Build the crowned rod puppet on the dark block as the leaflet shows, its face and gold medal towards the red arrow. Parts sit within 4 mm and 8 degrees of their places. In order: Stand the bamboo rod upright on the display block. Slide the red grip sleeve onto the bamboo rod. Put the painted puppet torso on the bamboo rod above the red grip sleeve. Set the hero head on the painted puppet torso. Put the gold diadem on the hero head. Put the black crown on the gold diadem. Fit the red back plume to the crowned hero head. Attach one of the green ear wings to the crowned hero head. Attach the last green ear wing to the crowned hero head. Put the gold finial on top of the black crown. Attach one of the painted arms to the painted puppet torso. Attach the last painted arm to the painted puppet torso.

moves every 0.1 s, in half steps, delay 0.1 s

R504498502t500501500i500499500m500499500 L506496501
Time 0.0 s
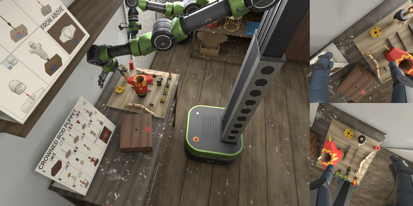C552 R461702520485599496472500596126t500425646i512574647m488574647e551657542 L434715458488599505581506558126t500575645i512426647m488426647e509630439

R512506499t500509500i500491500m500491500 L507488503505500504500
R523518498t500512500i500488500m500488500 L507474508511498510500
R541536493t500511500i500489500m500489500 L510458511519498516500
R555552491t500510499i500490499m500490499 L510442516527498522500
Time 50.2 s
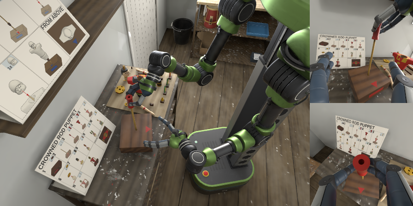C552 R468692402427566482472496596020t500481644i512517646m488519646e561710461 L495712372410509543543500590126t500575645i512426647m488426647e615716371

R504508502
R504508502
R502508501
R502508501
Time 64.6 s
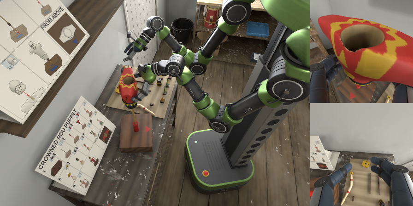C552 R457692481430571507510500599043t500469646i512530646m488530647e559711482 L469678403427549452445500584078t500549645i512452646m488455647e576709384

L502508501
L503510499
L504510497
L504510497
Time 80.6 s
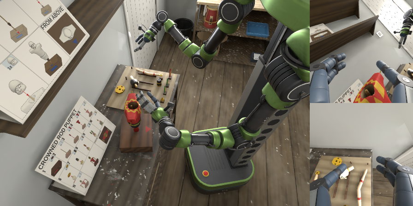C552 R467714535430571508512500599070t500456645i512543647m488543647e567711495 L485683405443468575537572559073t500545646i512455647m488455647e594715365

R509484509 L473470589453518548500
L473476589453518548500
L472484591452518550500
L474496592452518550500
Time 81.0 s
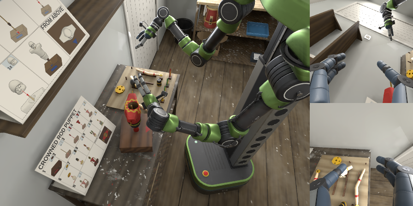C552 R468712537430571507510500599070t500456645i512543647m488543647e566710498 L480678422461477589517594531074t500546646i512455647m488455647e579712366

L474506592452518550500
L474522592452518550500
L474534592452518550500
L474546592452518550500
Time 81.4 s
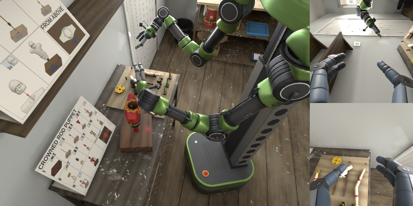C552 R468712537430571507510500599070t500456645i512543647m488543647e566710498 L476680437475493597491599505074t500546646i512455647m488455647e567707372

L474554592452518550500
L476558593452518550500
L476560593452516550500
L475560594454516551500
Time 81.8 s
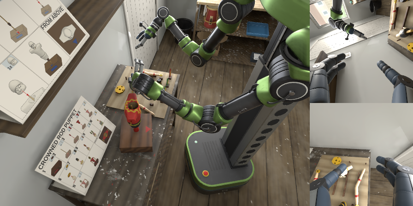C552 R468712537430571507510500599070t500456645i512543647m488543647e566710498 L470691456486519597456587477074t500546646i512455647m488455647e561703381

L477560595454516551500
L478560593452516550500
L478560593452516550500
L479560592454516549500
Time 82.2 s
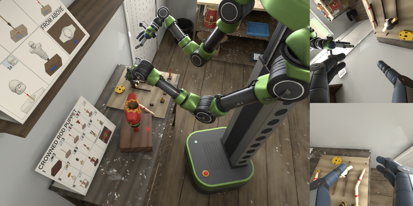C552 R468712537430571507510500599070t500456645i512543647m488543647e566710498 L466702471487540591432563462074t500546646i512455647m488455647e558698391

L480556588457516548500
L484546572463514540500
L488534554473510529500
L495520529485504517500
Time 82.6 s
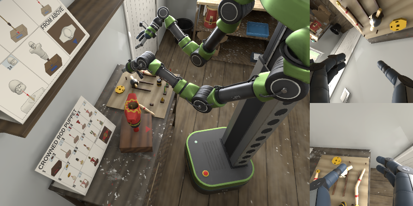C552 R468712537430571507510500599070t500456645i512543647m488543647e566710498 L461712487482559578414530458074t500546646i512455647m488455647e556693402

L499508511
hold
hold
hold
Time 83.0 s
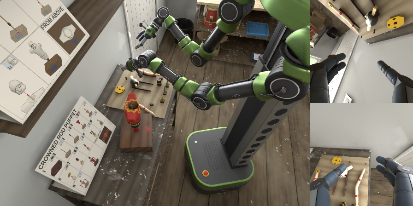C552 R468712537430571507510500599070t500456645i512543647m488543647e566710498 L460715490479563575412521458074t500546646i512455647m488455647e556691405

hold
L503498499
R503500499 L503500499
R503508499e497510501 L503508499e497508501
R502522496e497524501 L504522497e497522501
R502536496e497538501 L504536497e497538501
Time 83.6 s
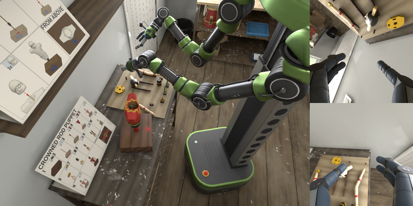C552 R468713537430571507510500599070t500456645i512543647m488543647e566711498 L460716490479563575412521458074t500546646i512455647m488455647e556692405

R501546498e499546502 L503548499e497546501
R503558499e501552498 L501558498e499550502
R503558499e501552498 L503558499e499550502
R503554499e500550500 L504552497e497550501
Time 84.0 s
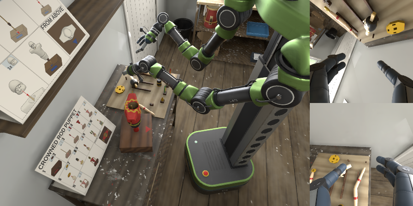C552 R468722537430571507510500599070t500456645i512543647m488543647e566719498 L460726490479563575412521458074t500546646i512455647m488455647e556699405

R503546499e499550502 L504548497e497548501
R503546499e499550502 L503548499e497548501
R503548499e499550502 L501550498e497548501
R501550498e499550502 L501550498e497548501
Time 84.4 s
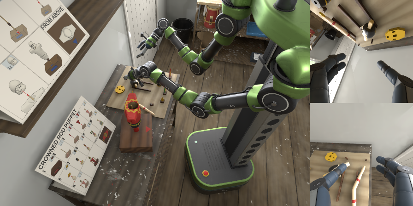C552 R468732537430571507510500599070t500456645i512543647m488543647e566728497 L460735490479563575412521458074t500546646i512455647m488455647e556709405

R501550498e499550502 L501550498e497548501
R502548496e499550502 L503548499e497548501
R504546497e499550502 L504546497e499548502
R504544497e499548502 L504544497e499548502
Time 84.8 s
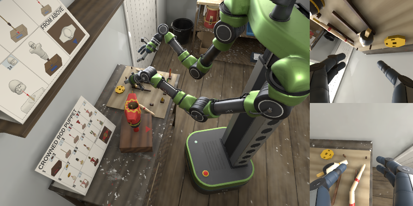C552 R468740537430571507510500599070t500456645i512543647m488543647e566737497 L460743490479563575412521458074t500546646i512455647m488455647e556718405

R503546499e499548502 L504546497e497548501
R503548499e499548502 L503548499e497548501
R501546498e497548501 L503546499e497548501
R501544498e496548503 L501544498e497546501
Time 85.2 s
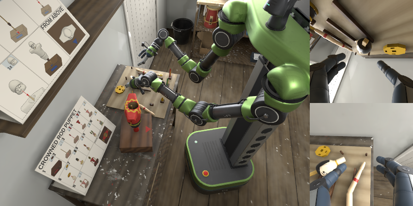C552 R468750537430571507510500599070t500456645i512543647m488543647e566746497 L460753490479563575412521458074t500546646i512455647m488455647e556727405

R501536498e496548505 L501538498e496546503
R503526499e496540505 L501528498e496538503
R503514499
R503504499 L503502499
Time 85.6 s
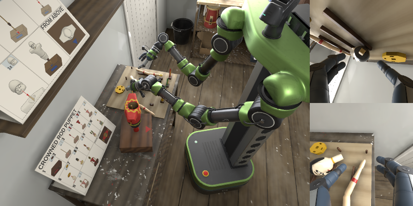C552 R468756537430571507510500599070t500456645i512543647m488543647e566754498 L460760490479563575412521458074t500546646i512455647m488455647e556735405

hold
hold
hold
hold
L498512514
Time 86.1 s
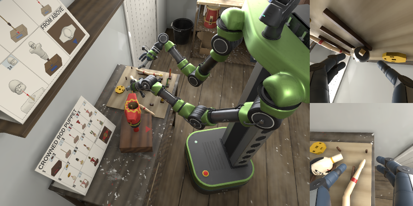C552 R468757537430571507510500599070t500456645i512543647m488543647e566755498 L460760490479563575412521458074t500546646i512455647m488455647e556736405

L495524529499500502500
L493530539
L493530539
L493528534
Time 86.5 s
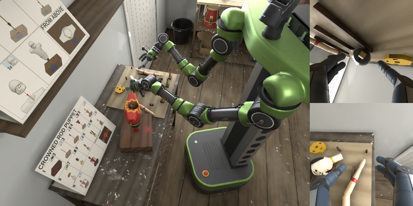C552 R468757537430571507510500599070t500456645i512543647m488543647e566755498 L459764495479563575412520458074t500546646i512455647m488455647e555734408

L493524530
L496516518
hold
L502500501
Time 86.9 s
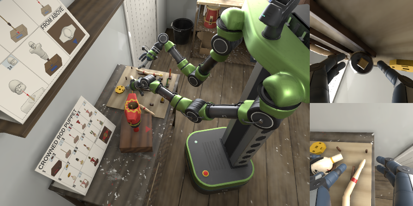C552 R468757537430571507510500599070t500456645i512543647m488543647e566755498 L457768500479563575412520458074t500546646i512455647m488455647e552729412

Lt500496500i500504500m500504500
Lt500495500i500505500m500505500
Lt500495500
Lt500495500i500505500m500505500
Lt500495500i500505500m500505500
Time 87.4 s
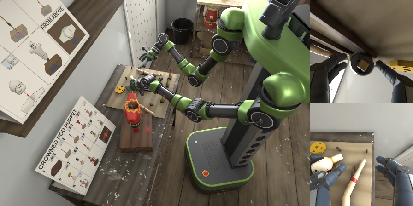C552 R468757537430571507510500599070t500456645i512543647m488543647e566755498 L457769501479563574412520458066t500542646i512459647m488459647e552729412

Lt500495500i500505500m500505500
Lt500495500i500505500m500505500
Lt500495500i500505500m500505500
Lt500495500i500500499m500505500
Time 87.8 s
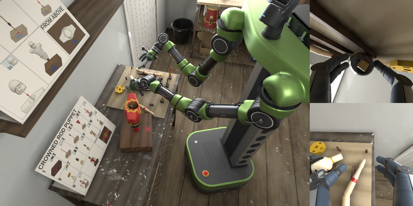C552 R468757537430571507510500599070t500456645i512543647m488543647e566755498 L457769501479563574412520458056t500537646i512463647m488464647e552729412

Lt500500499i500499500m500505500
Lt500501500m500505500
Lm500505500
Lm500506500
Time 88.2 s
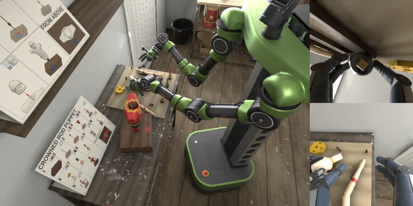C552 R468757537430571507510500599070t500456645i512543647m488543647e566755498 L457769501479563574412520458052t500535645i512463647m488469647e552729412

Lt500499500i500501500m500501500
Lt500490498i500508499m500507498
Lt500480495i500515497m500513496
L503496499t500475493i500519496m500519494
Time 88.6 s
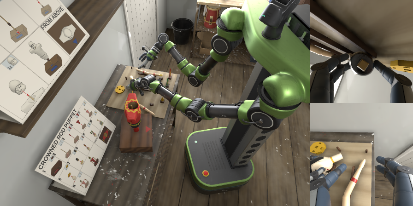C552 R468757537430571507510500599070t500456645i512543647m488543647e566755498 L457769501479563574412520458050t500535645i512464647m488472647e552729412

L503484499
L503470499t500477493i500519496m500521493
L503460499
L503456499
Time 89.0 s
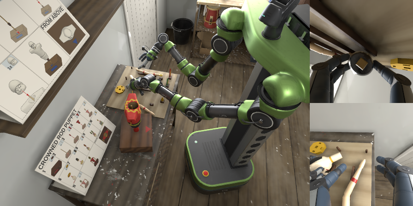C552 R468757537430571507510500599070t500456645i512543647m488543647e566755498 L457767501479563574412520458046t500532645i512466646m488472647e552729412

L503458499
L501462498
L501474498
hold
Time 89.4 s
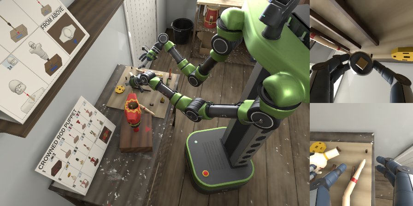C552 R468757537430571507510500599070t500456645i512543647m488543647e566755498 L457760501479563574412520458046t500532644i512466646m488472647e552728412

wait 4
L504496497
hold
hold
L504498497
hold
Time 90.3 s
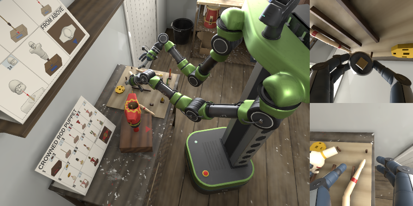C552 R468757537430571507510500599070t500456645i512543647m488543647e566755498 L457758500479563574412520458046t500532644i512466646m488472647e552728412

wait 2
L500486482496500498500
L497474463491500496500
L496458438484500492500
L494448424478500490500
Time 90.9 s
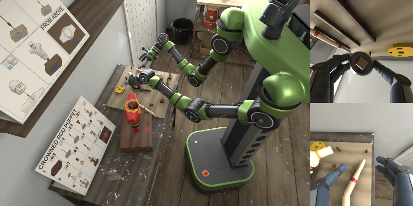C552 R468757537430571507510500599070t500456645i512543647m488543647e566755498 L457756498479565573412520457046t500532644i512466646m488472647e552729411

L493440412475500488500
L492438410473500487500
L491440412473502487500
L492442419475502488500
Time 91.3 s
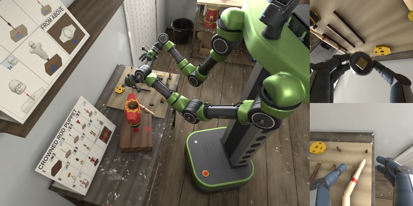C552 R468757537430571507510500599070t500456645i512543647m488543647e566755498 L456746481485578561414519454046t500532644i512466646m488472647e548727409

L494452433480502491500
L497464450485500495500
L499480471
hold
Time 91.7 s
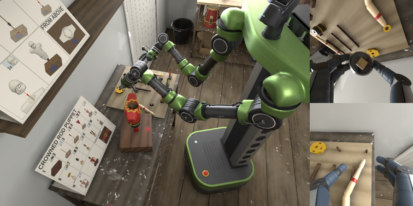C552 R468757537430571507510500599070t500456645i512543647m488543647e566755498 L455739471489584553414519452046t500532644i512466646m488472647e543723407

L502494496498500499500
hold
hold
B499499500
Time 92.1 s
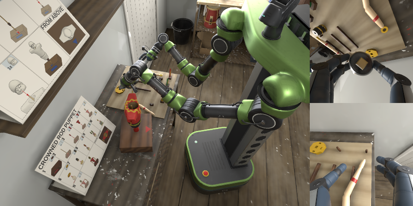C552 R468757537430571507510500599070t500456645i512543647m488543647e566755498 L454738469490585551414518452046t500532644i512466646m488472647e543722407

B493494500
L503498499 B482486499
B470477498
B461470497
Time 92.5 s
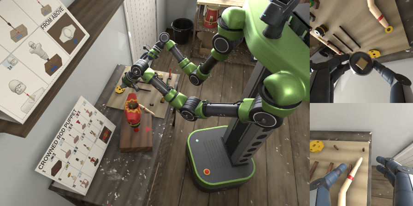C552 R472757541430571508511499599070t500456645i512543647m488543647e569755501 L458739473490585551414519452046t500532644i512466646m488472647e546722411

B458467497
L503498499 B461469498
B469475499
B480484499
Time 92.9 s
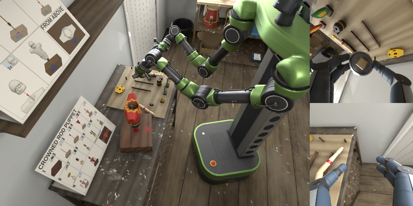C552 R489757560430571508511500599070t500456645i512543647m488543647e584755518 L475738493490586550414518453046t500532644i512466646m488472647e560722427

hold
hold
hold
hold
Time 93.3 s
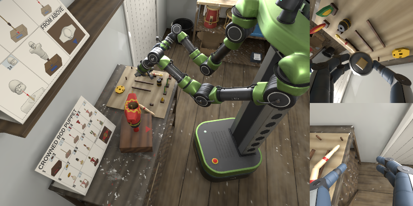C552 R491757562430571508511500599070t500456645i512543647m488543647e589755522 L477738495490586551414518453046t500532644i512466646m488472647e565722432

hold
hold
hold
hold
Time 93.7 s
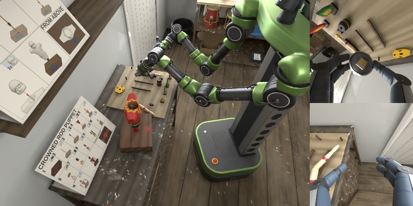C552 R491757563430571508511500599070t500456645i512543647m488543647e589755522 L477738495490586551414518453046t500532644i512466646m488472647e565722432

hold
hold
hold
L504494497
